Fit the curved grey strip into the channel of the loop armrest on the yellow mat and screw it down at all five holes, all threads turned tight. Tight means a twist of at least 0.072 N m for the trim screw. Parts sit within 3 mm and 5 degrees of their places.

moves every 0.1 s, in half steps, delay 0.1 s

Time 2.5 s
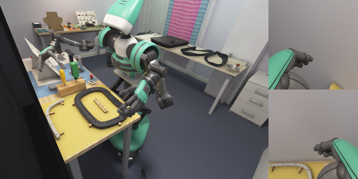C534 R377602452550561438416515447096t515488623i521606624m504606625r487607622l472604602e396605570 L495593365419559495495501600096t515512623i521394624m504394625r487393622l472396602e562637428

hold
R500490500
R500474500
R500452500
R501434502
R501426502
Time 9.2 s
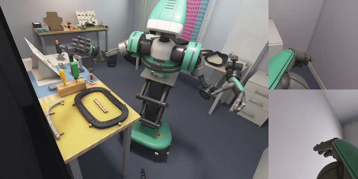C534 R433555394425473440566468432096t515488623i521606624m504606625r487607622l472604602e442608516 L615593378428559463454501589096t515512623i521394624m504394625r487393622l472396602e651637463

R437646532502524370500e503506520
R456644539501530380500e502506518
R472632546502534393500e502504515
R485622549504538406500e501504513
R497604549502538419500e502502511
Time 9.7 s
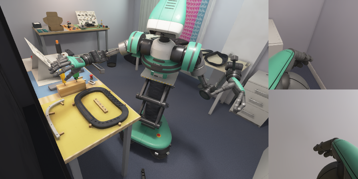C534 R418594403433561457489435425096t515488623i521606624m504606625r487607622l472604602e442609521 L615593378428559463454501589096t515512623i521394624m504394625r487393622l472396602e651637463

R503590547503536432500e501502509
R507574542504532446500e501502509
R508558535506528456500e500500504
R508540528504522469500e501500502
R505526520504514479500e501500502
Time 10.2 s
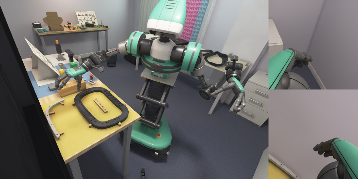C534 R420617414467591474436458435096t515488623i521606624m504606625r487607622l472604602e443610524 L615593378428559463454501589096t515512623i521394624m504394625r487393622l472396602e651637462

R505514511503508489500
hold
hold
hold
hold
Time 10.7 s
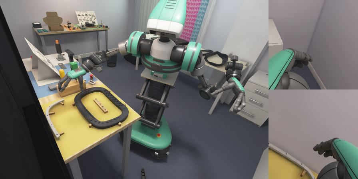C534 R421621417474594478428466439096t515488623i521606624m504606625r487607622l472604602e443610525 L615593378428559463454501589096t515512623i521394624m504394625r487393622l472396602e651637463

hold
Rr500499500
Ri501500500m501500500r500482501l500494503
Ri502500500r501452490l503467506
Rm502500500r502437461l507440489
Ri502500500r502455449l507443460
Rl502469455
Rr501498480l501494469
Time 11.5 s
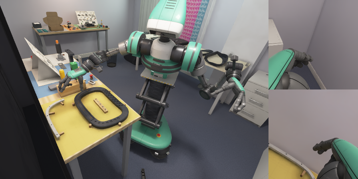C534 R421621417474594478428466439096t515488623i523606624m506606625r489542587l478545592e443610524 L615593378428559463454501589096t515512623i521394624m504394625r487393622l472396602e651637463

Rl501501491
R497500499r500500495l501501496
R488510496502500499500r500500498l501500498
R475522490504502495500l500500498
R458540481506504491500l500500499
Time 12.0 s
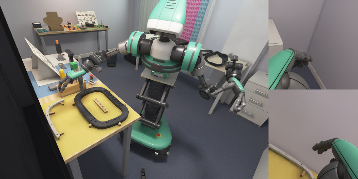C534 R420622417474594478428466439096t515488623i524605624m506606625r490540567l479539561e443610524 L615593378428559463454501589096t515512623i521394624m504394625r487393622l472396602e651637463

R444552478510504489500
R435562474510504487500
R430564470510506487500
R433562471509506488500
R440556476510506489500
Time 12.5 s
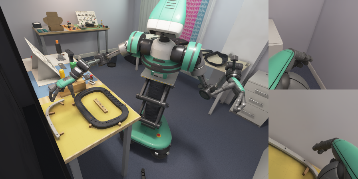C534 R407635412484598487423479439096t515488623i524605624m506606625r490540566l479539560e445613515 L615593378428559463454501589096t515512623i521394624m504394625r487393622l472396602e651637463

R452544483507504493500
R466532486504502495500
R481516493
hold
R500498500500500500500
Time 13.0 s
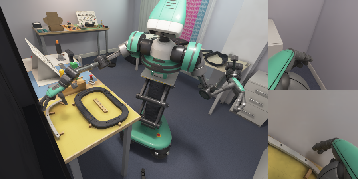C534 R397646407490599493420488441096t515488623i524605624m506606625r490540566l479539560e447613506 L615593378428559463454501589096t515512623i521394624m504394625r487393622l472396602e651637463

hold
R500500500
R496508498
R494522494500502500500
R492538491
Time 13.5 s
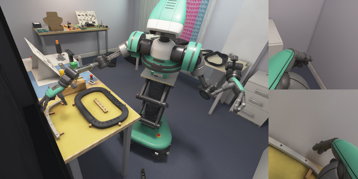C534 R396646407490599493420488441096t515488623i524605624m506606625r490540566l479539560e447613505 L615593378428559463454501589096t515512623i521394624m504394625r487393622l472396602e651637463

R492550491
R491552494
R496542498
R497526499500500500500
R500512500
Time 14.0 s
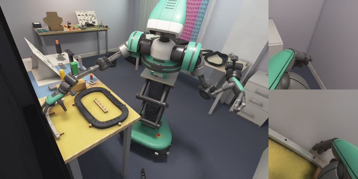C534 R395657405490599494420488441096t515488623i524605624m506606625r490540566l479539560e449616503 L615593378428559463454501589096t515512623i521394624m504394625r487393622l472396602e651637463

hold
hold
Rt500505501i500492501m500495500
R502498499
Rt500504501i500493501m500495500
